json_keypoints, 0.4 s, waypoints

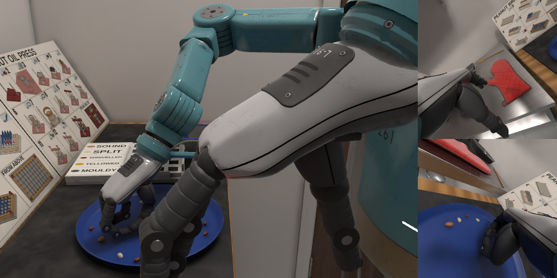R 537 -128 20, 4 2 -100, 90 42 5, 0, tips 18 37 106, 19 53 108, 7 44 67. L 446 244 237, 0 0 -100, -100 0 0, 96, tips 15 12 123, 21 -106 124, 4 -106 125. Base. Camera 517 422 391, -20 -92 -35, -98 21 0
{"right": {"points": [532.0, -130.3, 139.5, 528.3, -131.9, 19.2, 546.4, -123.4, 20.1], "thumb": [17.9, 37.0, 105.8], "index": [19.2, 52.8, 108.0], "middle": [6.8, 44.0, 66.7]}, "left": {"points": [445.9, 243.9, 356.8, 388.0, 243.8, 236.7, 504.0, 243.8, 236.8], "thumb": [15.2, 12.0, 123.1], "index": [21.2, -105.7, 124.2], "middle": [4.1, -106.2, 125.3]}, "base": [0.0, 0.0, 0.000]}

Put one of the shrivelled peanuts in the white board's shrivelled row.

{"right": {"points": [533.1, -134.4, 151.1, 529.4, -135.9, 30.7, 547.5, -127.5, 31.7], "thumb": [18.4, 39.6, 104.7], "index": [20.1, 50.3, 106.5], "middle": [6.8, 45.0, 64.7]}, "left": {"points": [446.0, 243.8, 356.8, 388.0, 243.7, 236.7, 504.0, 243.8, 236.8]}, "base": [-0.2, -0.2, 0.000]}
